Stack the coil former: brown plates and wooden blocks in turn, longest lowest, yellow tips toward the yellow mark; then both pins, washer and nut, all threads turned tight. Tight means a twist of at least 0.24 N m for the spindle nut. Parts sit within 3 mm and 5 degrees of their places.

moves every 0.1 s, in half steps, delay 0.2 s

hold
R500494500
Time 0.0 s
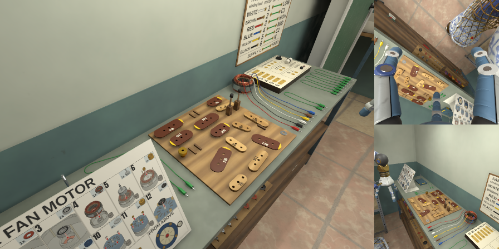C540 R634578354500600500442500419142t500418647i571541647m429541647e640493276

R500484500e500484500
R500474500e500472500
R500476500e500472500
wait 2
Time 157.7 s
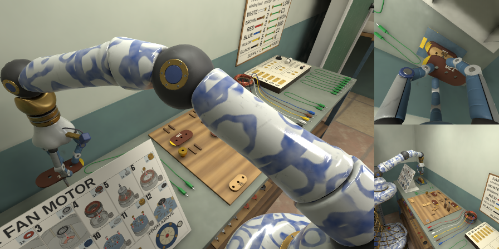C540 R421613342499600499428498431036t500486647i529514650m471513649e500537323

hold
R498504499501498498500
R496510498503498495500
R496508498
hold
R503500499
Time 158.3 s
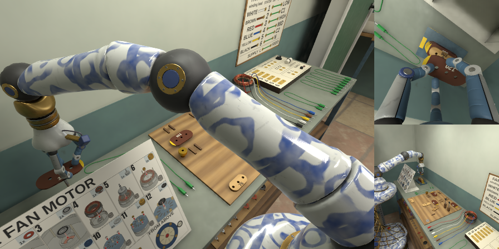C540 R421614341501600500428501430036t500486647i529514650m471513649e498539322

hold
hold
hold
R499500502
R499502502
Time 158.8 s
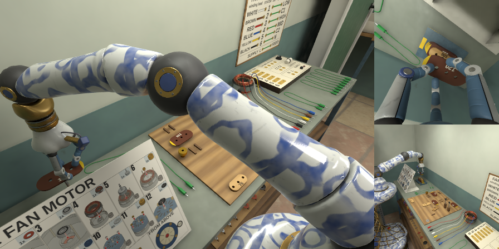C540 R421614341501600500428501430036t500486647i529514650m471513649e499539322

R500504500
hold
R500502500
R500502500
R500502500
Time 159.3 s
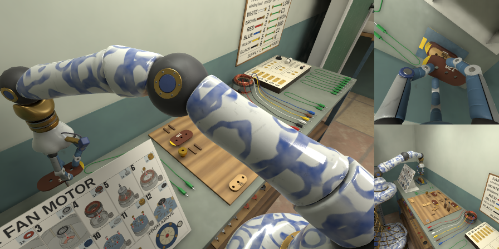C540 R421615341501600500428501430036t500486647i529514650m471513649e498540322

hold
R500500500
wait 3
R500504500
R500508500
R501510498
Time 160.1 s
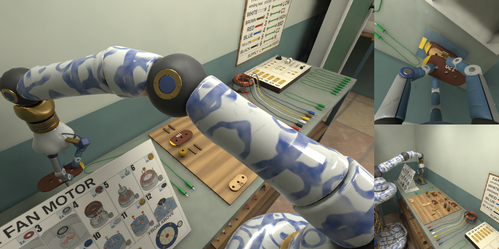C540 R421616341501600500428501430036t500486647i529514650m471513649e498540322

R503510499
R502510501
R500510500
R500506500
R500504500
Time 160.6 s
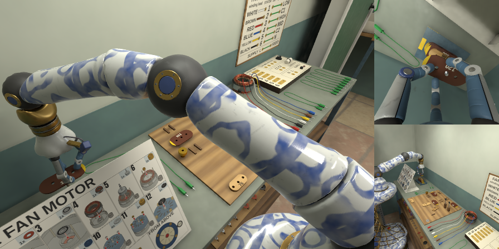C540 R421619341501600500428501430036t500486647i529514650m471513649e498541322

R500504500
R500504500
hold
R500504500
hold
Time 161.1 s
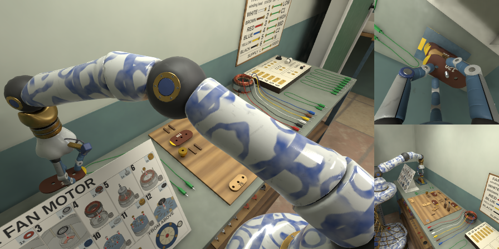C540 R421620341501600500428501430036t500486647i529514650m471513649e498541323

hold
R500500500
hold
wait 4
R502496501
R502492501
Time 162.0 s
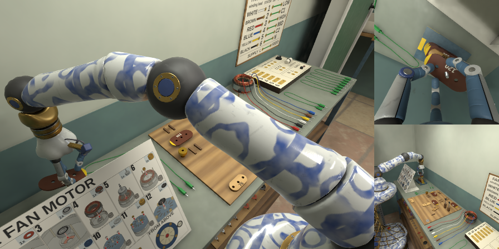C540 R421620341501600500428501430036t500486647i529514650m471513649e498541323

hold
hold
hold
R498498499504498497500
R498496499508498493500
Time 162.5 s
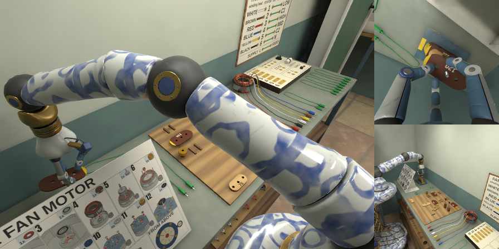C540 R421619341501600500428501430036t500486647i529514650m471513649e498541323

R497496496510500489500
R497498496511500488500
R496498498511500488500
R497496496511500488500
R497496496510500489500
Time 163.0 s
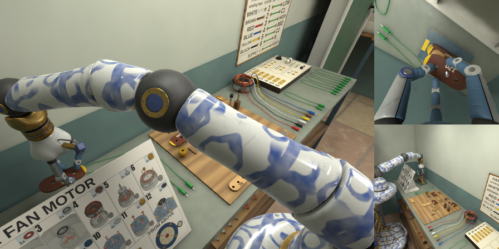C540 R421618341510599509430513430036t500486647i529514650m471514649e493546316

R499498497509500491500
hold
hold
R500498500501500498500
R500498500
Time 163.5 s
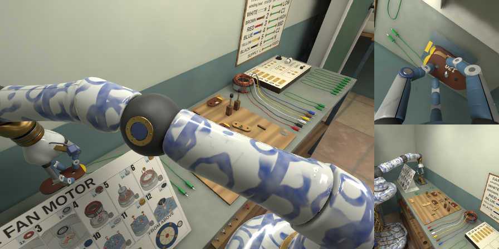C540 R420618341516598514431522431036t500486647i529514650m471514649e489551312

hold
hold
hold
R498500499
hold
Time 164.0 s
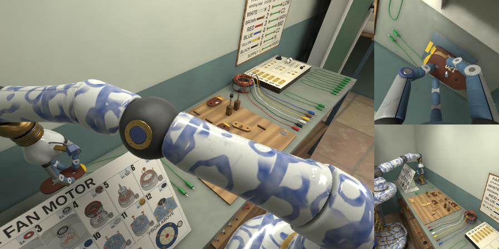C540 R420618341517597515431523431036t500486647i529514650m471514649e488552311

R500502500
R500504500
R500504500
hold
R500502500
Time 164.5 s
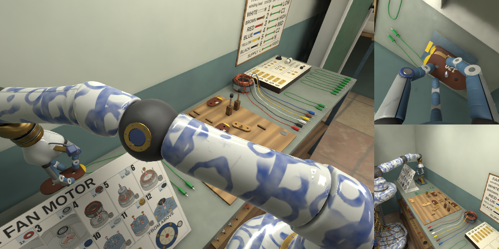C540 R420618341517597515431523431036t500486647i529514650m471514649e488553311

R500504500
hold
hold
R502500501
hold
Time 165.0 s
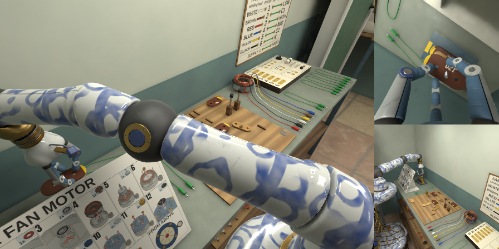C540 R420619341517597515431523431036t500486647i529514650m471514649e488553311

hold
R500518500
R500538500
R500552500
R500556500
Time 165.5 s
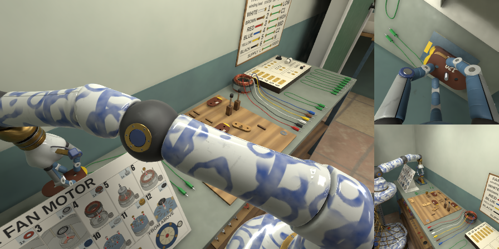C540 R420623341517597515431523431036t500486647i529514650m471514649e488554311

R500546500
R500530500
R500514500
hold
hold
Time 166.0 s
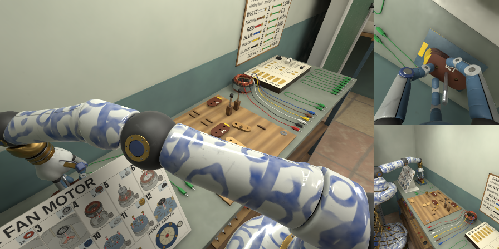C540 R420634341517597515431523431036t500486647i529514650m471514649e487559312

Ri508505500m492504500
Ri511506500m489506500
R500500500i512506500m489506500
Ri506504499m494505499
Ri499502498m500502498
Ri497501498m503501498
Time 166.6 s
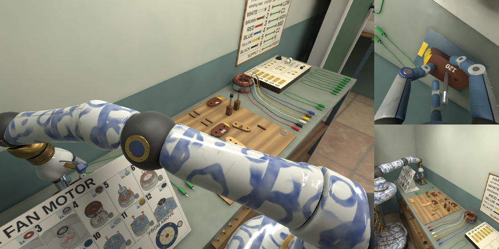C540 R420634341517597515431523431051t500486647i539520650m461520649e487559312

Ri497500498
hold
hold
R502480501t500481500i493496499m508496499
R505458503t500478500i498499499m503499499
R520440514t500477500i501501500m499501500
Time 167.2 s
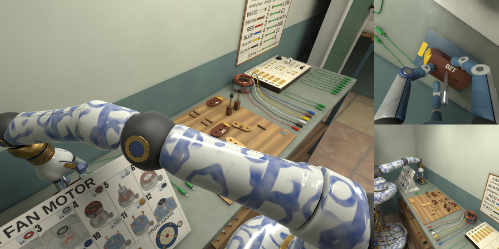C540 R420632341517597515431523431049t500482647i534520647m465520647e487558312

R538434531t500487500
R560442549499500502500
R577456560
R587474567497500501500e573430555
R589486568496500503500
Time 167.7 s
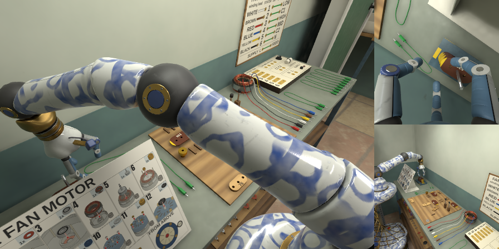C540 R433618351516598515431522431065t500459647i535520647m465521647e499537321

R591494569495502504500
R593498565495502504500
R595500560495500504500
R600498555495500504500
R604498551495502504500
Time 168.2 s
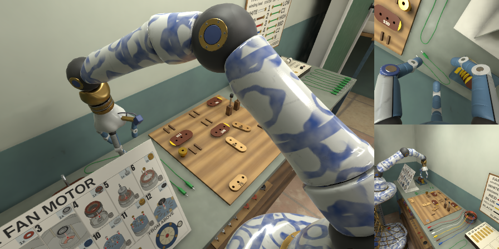C540 R458616369512599511430516431065t500459647i535520647m465521647e520523333

R604500546495502504500
R604500542495502504500
R606498538495502504500
R608498535495502504500e579478509
R610500531495500504500
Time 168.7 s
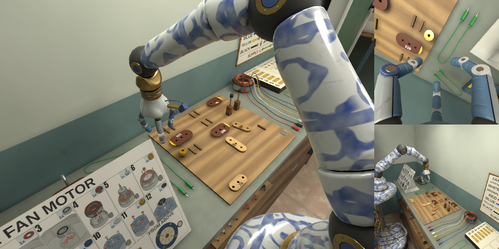C540 R486616381507600507428510431066t500459647i535520647m465521647e540514337

R612500528495500504500
R611500525495502504500
R611504525495502504500
R612508523496500503500
R610516522496500503500
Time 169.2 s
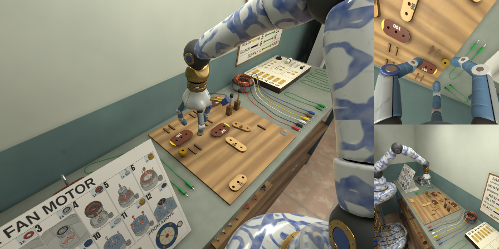C540 R516617389502600503427503432066t500459647i535520647m465521647e561509337

R608526521496502503500
R601544522
R587560519499500502500
R561570513
R537572507
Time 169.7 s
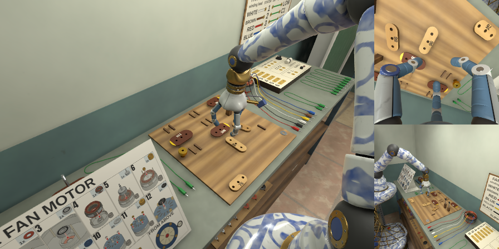C540 R544627395499600500427499432066t500459647i535520647m465521647e576513340

R514560503
R504542500
R500522500
hold
hold
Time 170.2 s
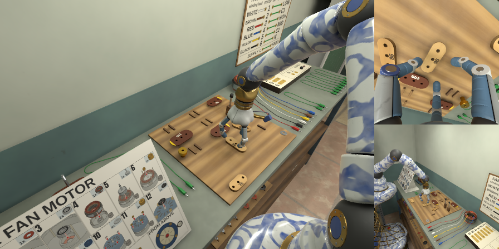C540 R549640396499600500427499432066t500459647i535520647m465521647e578520345

hold
R502516501498502499500t500502499i498499499m502499499
R504532502498504499500t500506499i493496499m507496499
R501536503t500501500i498499500m501499500
R502532501t500504499i495497499m505497499
R500526500t500499500i502501500m499501500
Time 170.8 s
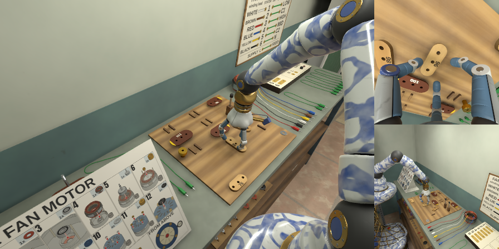C540 R549646396500600499425499433057t500463646i531518646m468518646e577524348

R500518500
R500508500
hold
hold
Rt500504501i497498501m503498501
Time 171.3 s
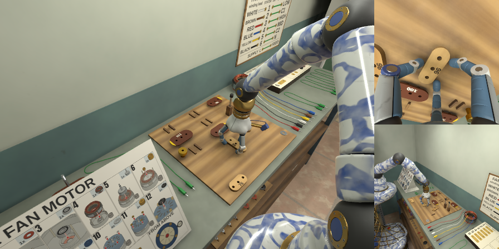C540 R549650396500600499425499433059t500462646i532519646m468519646e576526350

hold
Rt500504500m504497500
R500502500t500505500i496497500m505497500
Rt500506500i495497500m505497500
Rt500501500m501499500
Rt500499500i495497500
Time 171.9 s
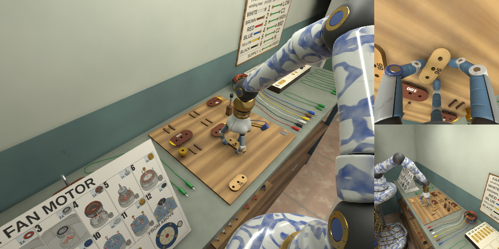C540 R549650396500600499425499433050t500467647i529517647m473516647e576526349

Ri495497499
hold
Rt500502499i499499499m501499499
Rt500505498i497497498m506496498
Rt500507498i495496498m507495498
hold
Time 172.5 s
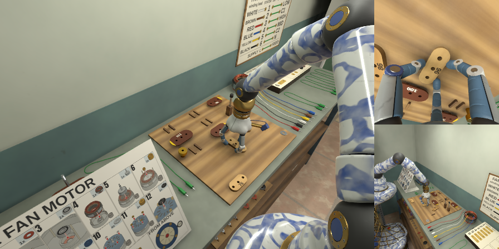C540 R549650396500600500425500433047t500466646i526516646m474516646e576526349

Rt500506499i496496499m503496499
R500502500500500500500
hold
Ri499495499m501496499
R500494500t500509498i495492498m505494498
R498480499t500511497i493491497m507492497
R498458499t500513496i492491496e511478483
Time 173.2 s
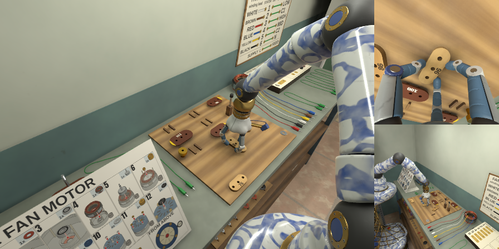C540 R549649396500600500425500434042t500467647i523514646m477515646e576526349

R498438499i494492497m506492497e513466475
R493418496500502500500t500512497i497492498m503492498e506454467
R483402494500504500500
R469396491500508500500
R452398484498516499500t500513496i498491498m501492498
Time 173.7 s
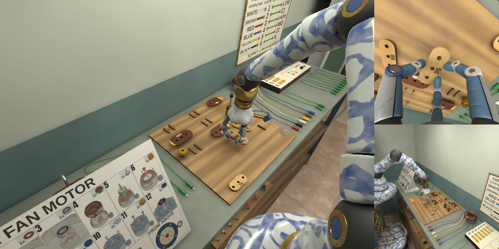C540 R548634396500600500425500434038t500466647i520513645m480514645e577515341

R432412479497524501500
R414430474499530502500
R403450471500534500500i499491498m500491498
R396468467498538499500
R391482467497540501500
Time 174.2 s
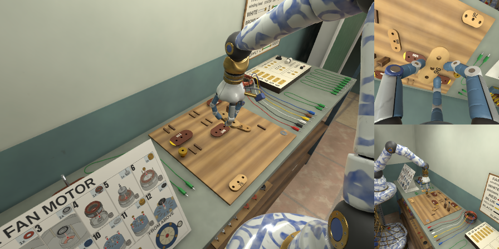C540 R531610390500600501413500451038t500466647i520513645m480513645e567504331

R389494466499540502500
R389500462499538502500i500491499
R389500462499540502500
R392500461500540500500
R393500459500540500500e440516499
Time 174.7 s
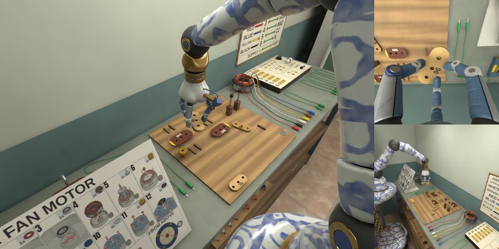C540 R498607379500600500400500491039t500466647i520513645m480513645e549505330

R393500454499540502500
R395500455499540502500
R394500453499540502500
R395500451500540500500
R396498449502540501500
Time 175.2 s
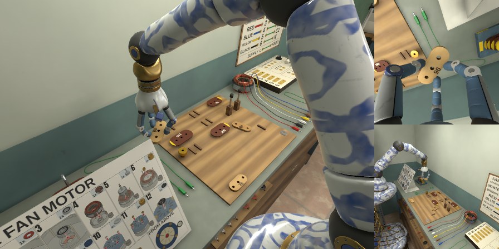C540 R469607367500600500404500528039t500466647i520513646m480513645e531510328

R396500449501538503500
R397500447499538502500
R398502448500538500500
R399504446500532500500
R399506446501524503500
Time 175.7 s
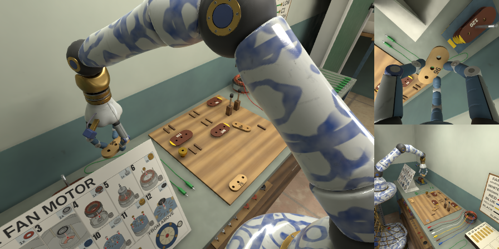C540 R443607354501600500419501558039t500466647i520512646m480513645e511520322

R406512450501518503500t500514495m499492499
R417518456499510502500
R436524467500504500500
R462528483502502501500
R481522493
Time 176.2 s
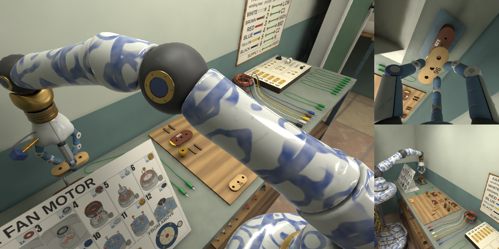C540 R418611340501600500430501572039t500466647i520513646m479513645e493541314

hold
hold
hold
hold
hold
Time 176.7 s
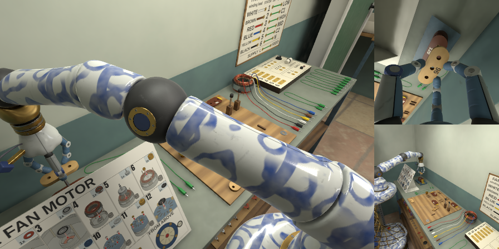C540 R415614339500600500431500572039t500466647i520513646m479513645e491544313

R500502500499500502500
R501506503
R501508503
R499510502
R500512500
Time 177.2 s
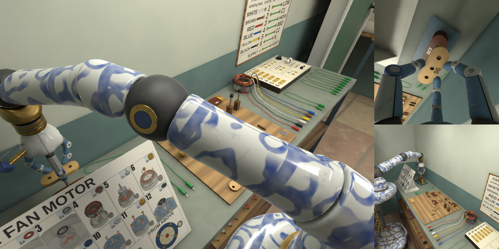C540 R414616339500600500431500572039t500466647i520513646m479513645e491544313

R502512501
R500498500
hold
R500494500
hold
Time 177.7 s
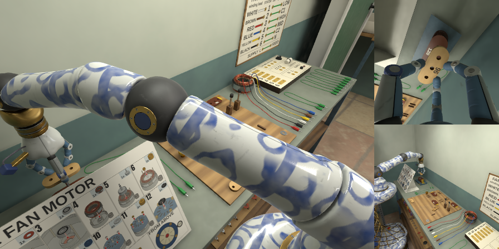C540 R414616339500600500431500572039t500466647i520512646m479513645e491544313

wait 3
R502504501
R502508501
R500510500
R500512500
R500512500
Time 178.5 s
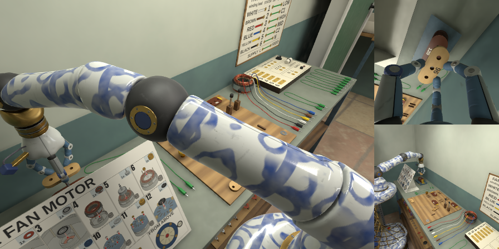C540 R415618339500600500431500572039t500466647i520512646m479513645e491545313

R500510500
R500506500
hold
hold
hold
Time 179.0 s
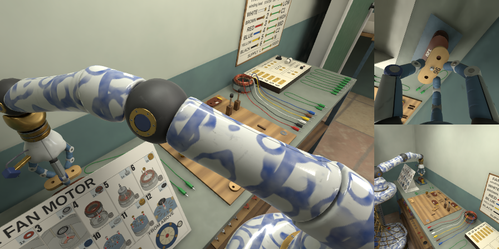C540 R414620339500600500431500572039t500466647i520512646m479513645e491546313

hold
R503500499
R503502499
R500506500
R500510500
R500500500
hold
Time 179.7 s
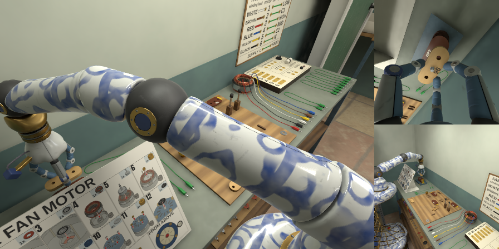C540 R415621339499600500431500572039t500466646i520512645m479513645e491545314

hold
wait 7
R498504499
R498506499
R500508500
hold
